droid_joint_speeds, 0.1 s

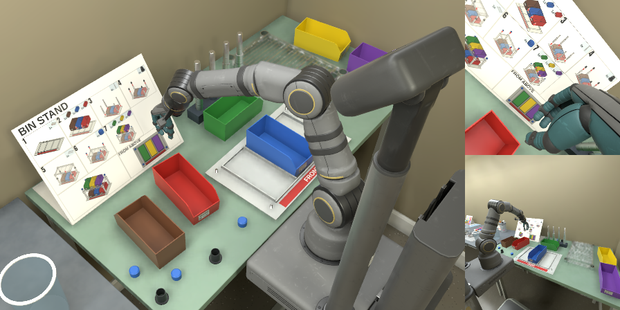R joints 12 22 26 94 -26 40 29, 552 74 182, -15 0 -99, 99 -6 -15, 16, tips 12 25 105, 18 54 105, 4 53 105. Torso joints 579. Base. Camera -201 671 1146, 44 -51 -74, -75 -66 1

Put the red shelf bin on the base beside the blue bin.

[-0.17, 0.22, -0.17, 0.09, -0.23, -0.28, 0.27, 0.80, 0.000, 0.000, 0.000, 0.000, 0.000, 0.000, 0.000, 0.000, 0.000, 0.000, 0.000, 0.000, 0.00]
